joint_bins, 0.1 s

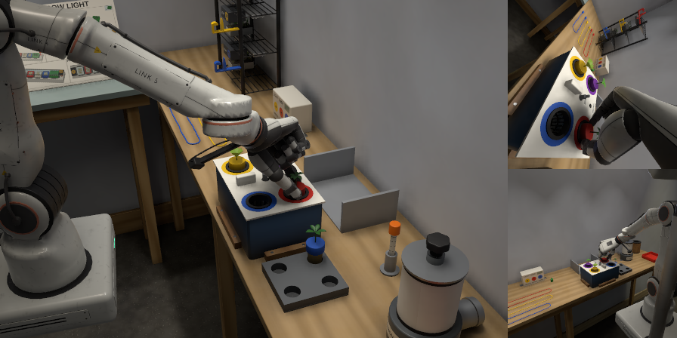R joints 14 -3 125 -107 -49 52, 590 3 138, 52 -15 -84, 27 96 -1, 19, tips 21 37 176, 21 92 178, 10 63 89, -14 60 80, -31 59 72. Torso joints 470. Base. Camera 303 -970 800, 17 83 -52, 97 -22 -3

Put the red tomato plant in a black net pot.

128 128 128 128 128 128 38 128 124 128 128 132 129 128 128 128 128 127 128 128 128 128 128 128 128 128
